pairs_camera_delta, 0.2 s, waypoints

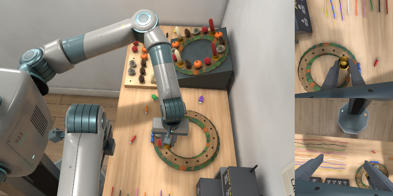R -126 196 734, 0 57 82, 14 -81 57, 128. L 84 185 1037, 0 57 82, -100 -5 4, 29. Base. Camera 1091, -1 -57 -82

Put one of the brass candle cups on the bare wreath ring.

R: position x=+0 y=+0 z=+0 | L: position x=+0 y=+25 z=+35 rotation rx=+0.0 ry=+0.0 rz=+0.1 grip=-28 | base forward=+0 left=+0 turn_left=+0.0
